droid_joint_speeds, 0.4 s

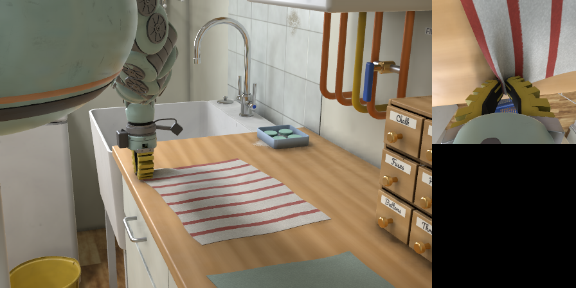R joints 6 14 -24 9 -32 -30 74, 604 206 12, -1 -1 -100, -68 -73 2, 6. Torso joints 758. Camera -401 -477 470, 86 42 -31, 44 -90 0

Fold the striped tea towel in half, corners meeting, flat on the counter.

[0.11, -0.02, -0.06, -0.01, -0.10, 0.00, -0.01, 0.98, -0.002]
